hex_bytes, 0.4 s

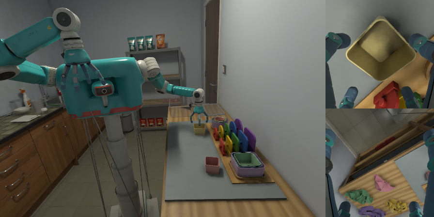R -308 99 607, 0 100 0, 99 0 15, 126, tips 0 -73 123, 72 0 123, 0 72 123, -72 0 123. L 230 533 1119, 1 100 -2, 17 2 99, 94, tips 0 54 123, 54 0 123, 0 -54 123, -53 0 123. Base. Camera 1485, -3 34 94, 100 9 0

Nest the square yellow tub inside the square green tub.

8008008008008008000008008008008008008008008008008008008007F77F680E800800800409800800800800800800800800800800800800800800800
